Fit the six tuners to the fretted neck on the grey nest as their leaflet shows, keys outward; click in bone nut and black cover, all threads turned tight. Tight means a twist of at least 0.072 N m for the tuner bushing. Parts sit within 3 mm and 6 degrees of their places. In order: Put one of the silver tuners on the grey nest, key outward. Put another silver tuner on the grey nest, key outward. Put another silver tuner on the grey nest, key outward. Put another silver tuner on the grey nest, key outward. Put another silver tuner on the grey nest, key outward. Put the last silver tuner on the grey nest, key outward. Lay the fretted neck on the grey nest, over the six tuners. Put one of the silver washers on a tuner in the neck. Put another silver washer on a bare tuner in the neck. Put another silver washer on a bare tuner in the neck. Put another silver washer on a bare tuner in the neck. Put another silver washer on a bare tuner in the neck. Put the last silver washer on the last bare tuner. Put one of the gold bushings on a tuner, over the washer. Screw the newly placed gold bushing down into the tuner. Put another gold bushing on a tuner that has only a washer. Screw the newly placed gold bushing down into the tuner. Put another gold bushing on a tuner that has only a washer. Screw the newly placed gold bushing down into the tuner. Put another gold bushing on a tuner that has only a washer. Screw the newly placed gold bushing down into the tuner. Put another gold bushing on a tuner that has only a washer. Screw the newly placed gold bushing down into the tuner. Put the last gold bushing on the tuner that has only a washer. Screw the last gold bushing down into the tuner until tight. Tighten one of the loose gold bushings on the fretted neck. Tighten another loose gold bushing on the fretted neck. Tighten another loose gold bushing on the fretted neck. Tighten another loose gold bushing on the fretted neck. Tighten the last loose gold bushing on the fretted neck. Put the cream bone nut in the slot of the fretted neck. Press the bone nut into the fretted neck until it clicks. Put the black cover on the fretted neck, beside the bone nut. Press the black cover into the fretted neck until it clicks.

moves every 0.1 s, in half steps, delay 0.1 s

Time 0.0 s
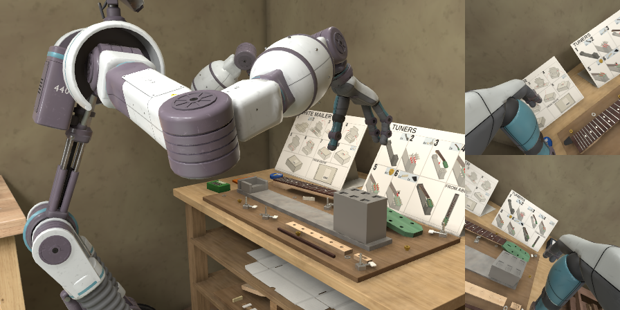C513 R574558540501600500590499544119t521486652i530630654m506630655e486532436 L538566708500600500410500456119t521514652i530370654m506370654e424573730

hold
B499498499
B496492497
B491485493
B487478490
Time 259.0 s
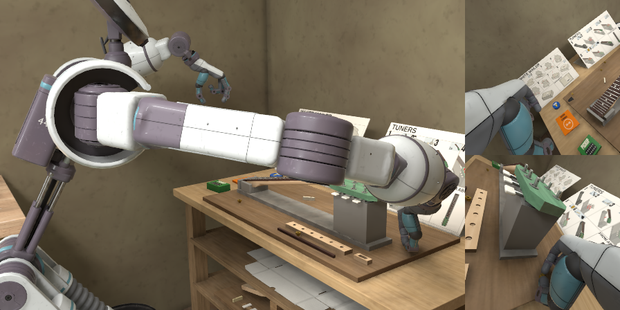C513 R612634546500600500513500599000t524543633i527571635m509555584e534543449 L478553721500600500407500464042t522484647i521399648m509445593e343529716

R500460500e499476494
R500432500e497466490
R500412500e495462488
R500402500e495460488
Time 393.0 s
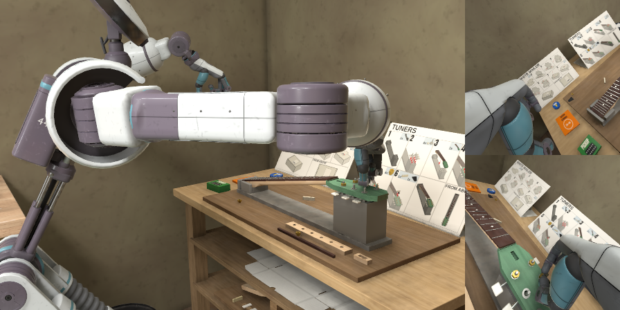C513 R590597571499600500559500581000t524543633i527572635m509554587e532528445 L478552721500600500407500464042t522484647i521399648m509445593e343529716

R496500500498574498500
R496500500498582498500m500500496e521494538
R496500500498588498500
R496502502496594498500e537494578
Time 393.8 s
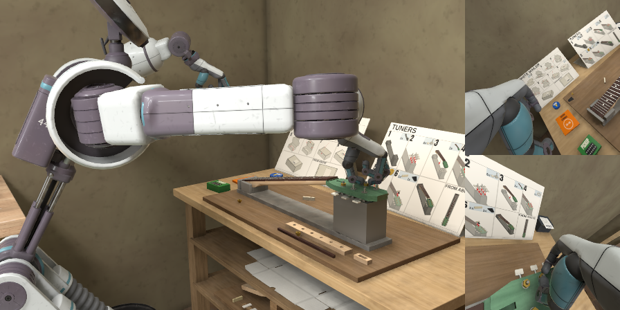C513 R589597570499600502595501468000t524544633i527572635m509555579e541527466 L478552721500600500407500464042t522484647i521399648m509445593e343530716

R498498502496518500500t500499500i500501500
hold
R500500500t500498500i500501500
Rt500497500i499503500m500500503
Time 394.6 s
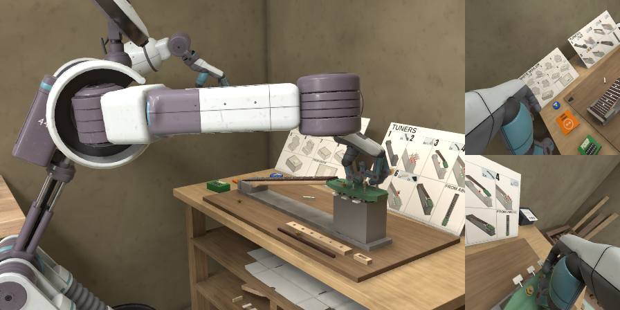C513 R589596571500600500585500447003t524541633i526575635m509553586e544527473 L478553721500600500407500464042t522484647i521399648m509445593e343530716

R465464529498490500500m499501504
R443490549498486500500
R430504566500480498500m500500501e510498541
R423510571500476500500e510494543
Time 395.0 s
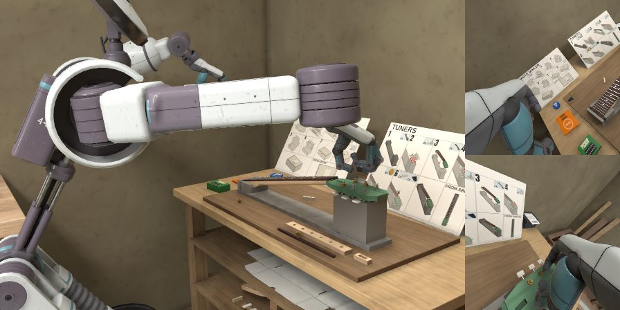C513 R582589577500600500589499453011t524536633i526580636m508554592e544523476 L478552721500600500407500464042t522484647i521399648m509445593e343529716

R419512571498474500500e511502553
R421510571500472498500e509500551
R419516571500472500500e509504555
R421510573500472500500e509504557
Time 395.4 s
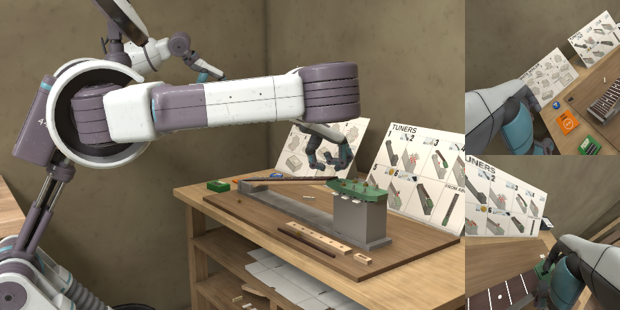C513 R565592592502600499596498471011t524536633i526580636m509554593e547523487 L478553721500600500407500464042t522484647i521399648m509445593e343529716

R419514571500472500500e506504565
R419514571500472498500e506504563
R419510571502472498500e502504568
R417514571500472500500e502508570
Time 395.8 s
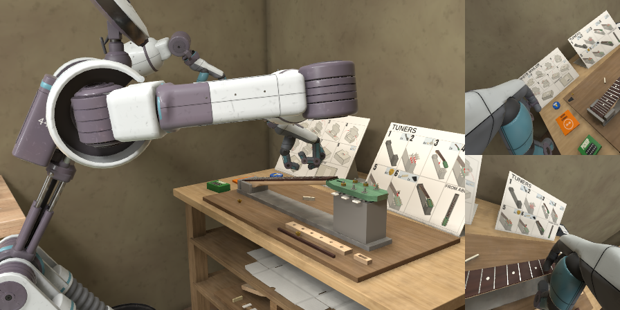C513 R549594607504600499600496491011t524536633i526580636m509554593e548523501 L478552721500600500407500464042t522484647i521399648m509445593e343529716

R421508573502472498500e500504570
R419516571500470500500e497510572
R421512571500470500500e493506574
R421512571502472498500e491506574
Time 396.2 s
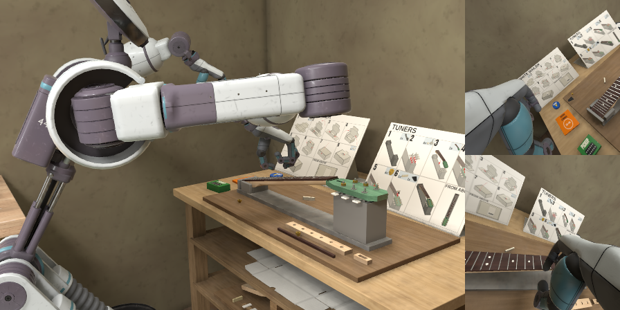C513 R531597623505600500599495513011t524536633i526580636m509554593e548525516 L478553721500600500407500464042t522484647i521399648m509445593e343530716

R419514571502472498500e489508575
R419516571502472500500e485510577
R421522571502474500500e483514577
R430534566502476500500e481522571
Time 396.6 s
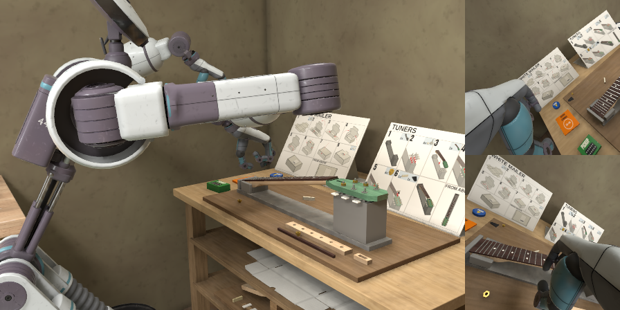C513 R514600638506600501594494533011t524536633i526580636m509554593e546526533 L478553721500600500407500464042t522484647i521399648m509445593e343530716

R443560555502480500500e482538561
R464578539502486498500e486546545
R486592519502490500500e492556521
R501584506e498554502
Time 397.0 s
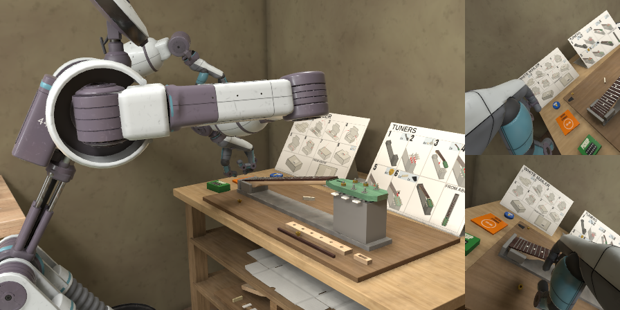C513 R502612651507600502588493546011t524536633i526580636m509554593e542533547 L478553721500600500407500464042t522484647i521399648m509445593e343529716

R506568501e498540500
R504544500
R502520500
hold
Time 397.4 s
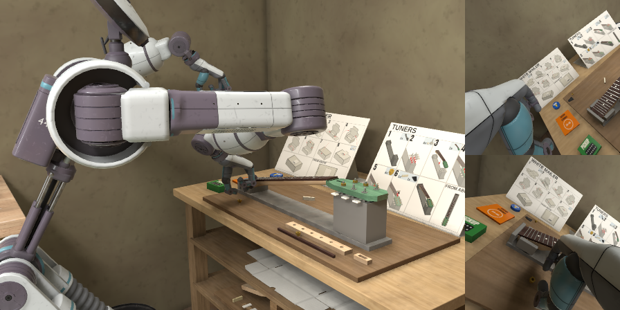C513 R502626652506600503587493548011t524536633i526580636m509554593e541541549 L478552721500600500407500464042t522484647i521399648m509445593e343529716

hold
hold
hold
R497512508
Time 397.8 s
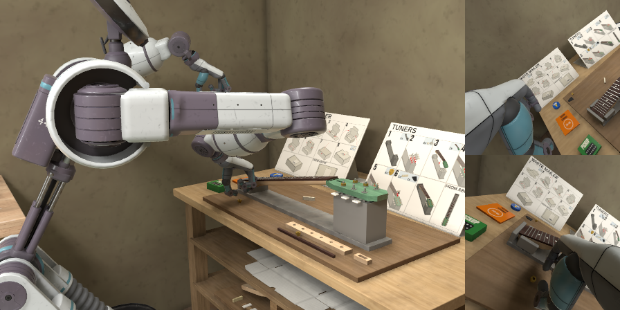C513 R502627652506600503587493548011t524536633i526580636m509554593e541542548 L478552721500600500407500464042t522484647i521399648m509445593e343529716

R493524513500502500500
R495526512500504500500
R497520508
R500518504
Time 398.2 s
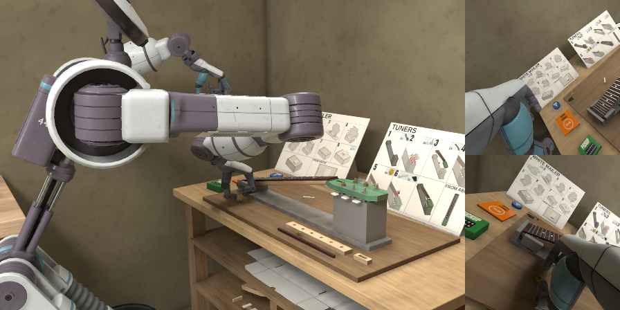C513 R501631654506600503588493547011t524536633i526580636m509554593e540545551 L478553721500600500407500464042t522484647i521399648m509445593e343529716

R500516500
R502510500e500500502
R500504500
hold
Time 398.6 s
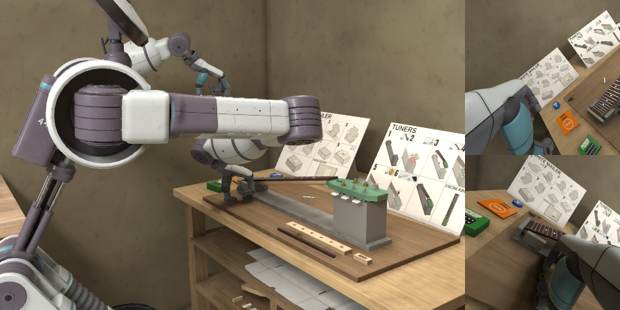C513 R501634654506600503588493546011t524536633i526580636m509554593e540547551 L478552721500600500407500464042t522484647i521399648m509445593e343529716

Rt500502500i500498500
Rt501505500i501495500
Ri501495500
Ri500495500
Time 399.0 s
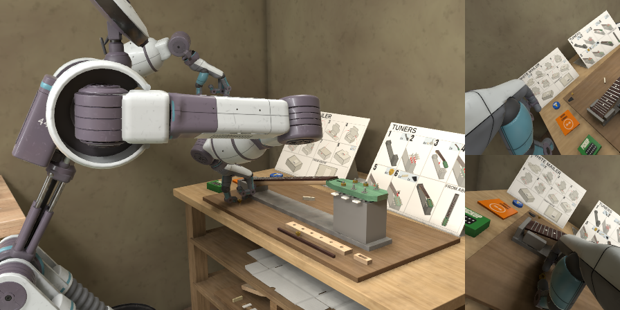C513 R501634654506600503588493547006t524539633i526577636m509554593e540547552 L478552721500600500407500464042t522484647i521399648m509445593e343530716

Rt500502500i501495500
Rt500502500i501495500
Rt500503500i501495500
Rt499504500i500495500
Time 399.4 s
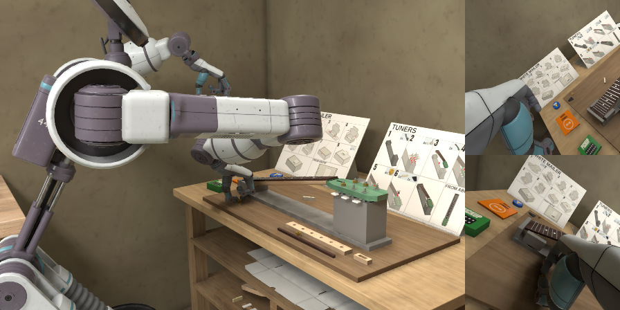C513 R501634654506600503588493547000t524542634i527571636m509554593e540547552 L478552721500600500407500464042t522484647i521399648m509445593e343530716

Rt500500499i500499499
Rt500502498i500498498m500500499
Rt501503498i501497497m500499496
Ri501496498
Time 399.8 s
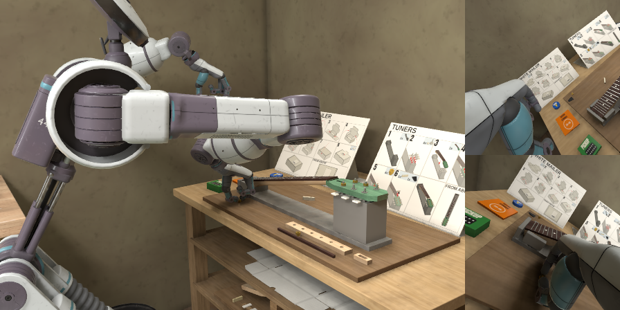C513 R501634654506600503588493547000t524542633i527570635m509554592e540547552 L478552721500600500407500464042t522484647i521399648m509445593e343530716

Rt501504499m500500496
Rm500500496
Rm500500496
R500496500
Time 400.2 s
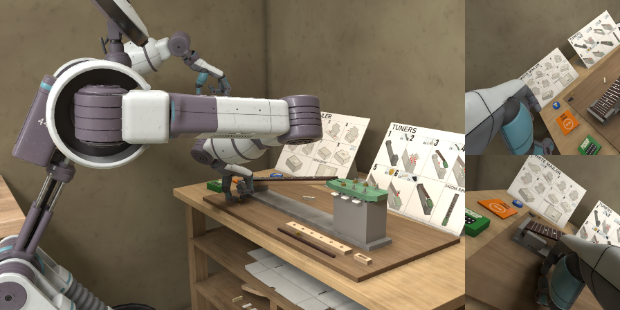C513 R501634654506600503588493547000t524542633i528570635m509554586e540547552 L478552721500600500407500464042t522484647i521399648m509445593e343530716

R500474500m500500497
R502448498e505468494
R511424491500498500500m500501497e512450479
R520416480500496500500e517440463
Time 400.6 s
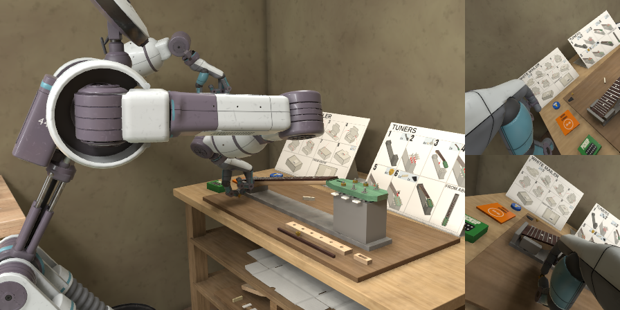C513 R502626654506600503588493547000t524542633i528570635m509554583e540544551 L478552721500600500407500464042t522484647i521399648m509445593e343529716

R540430457500490500500e527446428
R556450439500484500500e532454396
R567466426500480500500e529458378
R569472422500476502500e525462362
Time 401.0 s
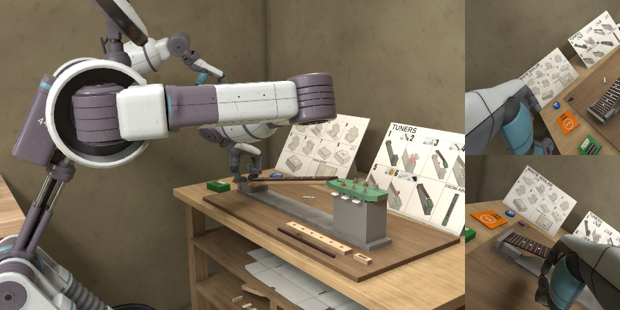C513 R511613644507600504584492554000t524542633i528570635m509555581e545533537 L478553721500600500407500464042t522484647i521399648m509445593e343529716

R569472424500472502500e517466353
R569472424500470502500e505468356
R569474424500470502500e497468355
R571474424500468502500e486468362
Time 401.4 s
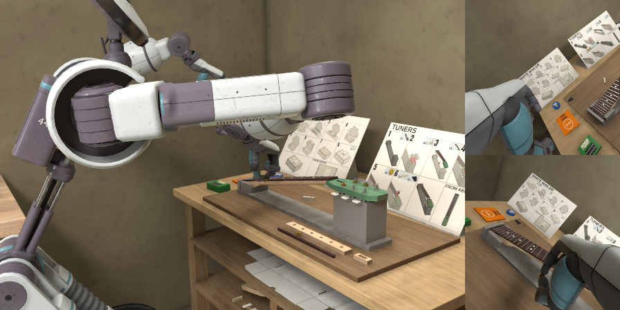C513 R525607627506600505571492570000t524542633i528570635m509555581e549525507 L478552721500600500407500464042t522484647i521399648m509445593e343529716

R569476422500468502500e478470367
R573470424502470500500e473466375 Le498496500
R571476424500470502500e468468387 Le502502500
R569476424500470502500e465468398 Le502504500
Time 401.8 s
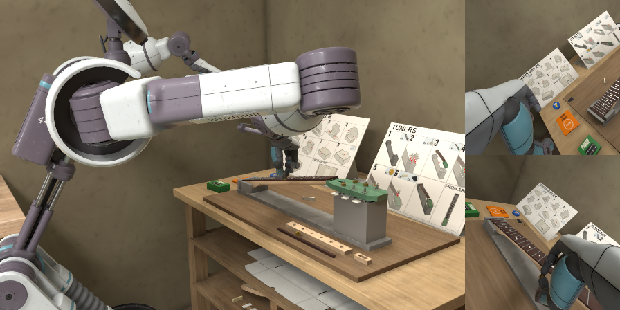C513 R540601611505600506552492585000t524542633i528570635m509555581e544517479 L478553721500600500407500464042t522484647i521399648m509445593e342528716

R571470426500470502500e462460412
R571474424500470502500e463464426
R569474428500470502500e466478433
R567476430500470502500
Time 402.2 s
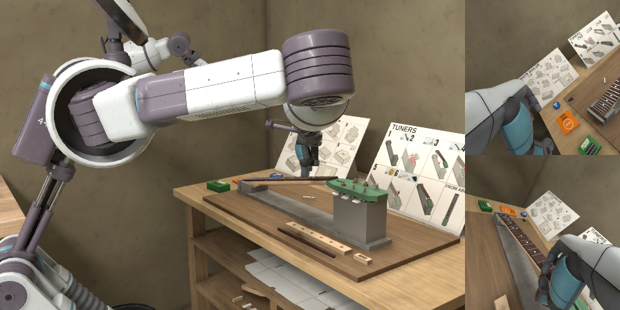C513 R554595595503600507532492594000t524542633i528570635m509555581e537510459 L478553721500600500407500464042t522484647i521399648m509445593e342528716

R566474432500470502500e476538438
R569474428500470502500e481556448
R569476424498470502500
R569476426498472502500
